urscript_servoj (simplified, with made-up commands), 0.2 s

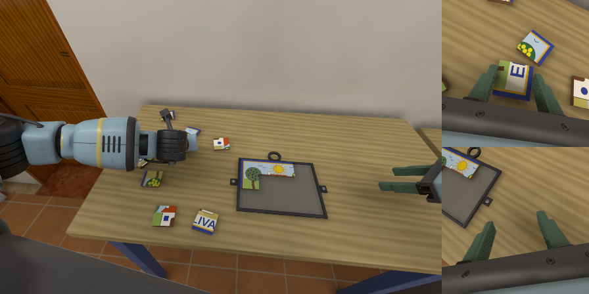R joints 61 65 -39 103 -91 60 -26, 540 -323 107, 41 51 -76, 77 -64 -1, 64. L joints 96 44 -98 105 -154 77 98, 592 260 36, 67 26 -70, 36 -93 0, 54. Torso joints 446. Base. Head 14 47. Camera 168 19 520, 66 16 -73, 24 -97 0
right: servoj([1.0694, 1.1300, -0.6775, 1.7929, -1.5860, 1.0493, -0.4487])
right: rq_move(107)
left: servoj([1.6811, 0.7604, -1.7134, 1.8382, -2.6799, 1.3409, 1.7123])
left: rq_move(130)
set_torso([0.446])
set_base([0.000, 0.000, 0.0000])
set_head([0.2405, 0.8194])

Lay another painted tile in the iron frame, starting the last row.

right: servoj([1.0718, 1.1311, -0.6763, 1.7949, -1.5856, 1.0508, -0.4470])
left: servoj([1.7438, 0.7853, -1.7178, 1.8920, -2.5968, 1.3142, 1.6450])
left: rq_move(151)
